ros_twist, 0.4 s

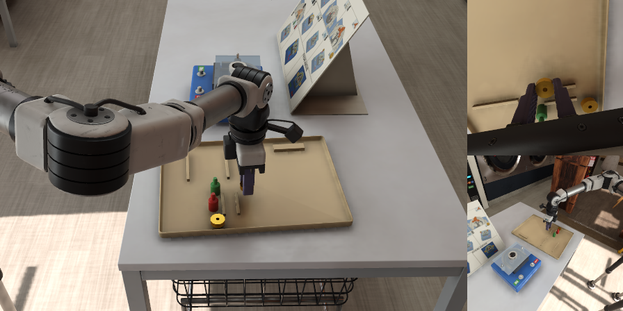R 728 -34 43, 0 1 -100, -9 -100 -1, 25. Base. Camera 534 -769 750, 17 75 -64, 98 -22 0

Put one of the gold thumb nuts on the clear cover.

twist: {linear: {x: 0.016, y: 0.091, z: 0.181}, angular: {x: 0.01, y: -0.01, z: 0.48}}
gripper: {position: 0.000}
cmd_vel: {linear: {x: 0.000, y: 0.000}, angular: {z: 0.000}}
